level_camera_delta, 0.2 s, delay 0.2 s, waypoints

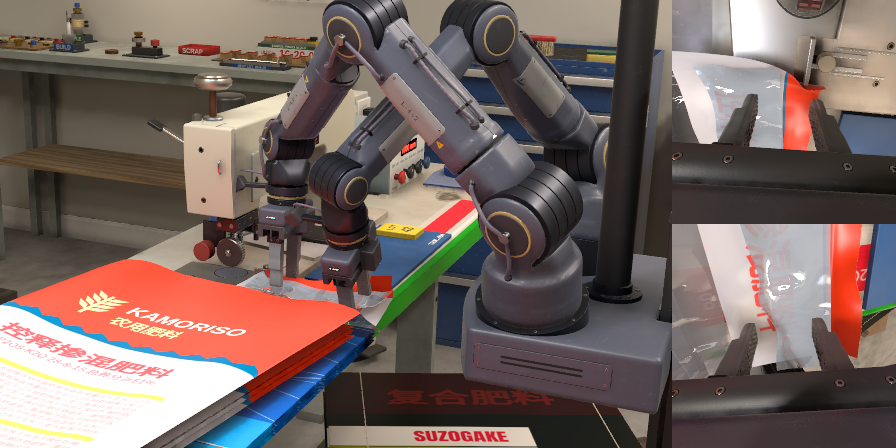R 44 560 1531, 14 93 34, 37 -37 85, 53. L -73 556 1636, -2 100 -5, 39 6 92, 49. Base. Camera 586, 1 28 96, 100 -2 0

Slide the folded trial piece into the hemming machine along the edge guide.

R501502500500500500501 L500500499518500493504 B500499500
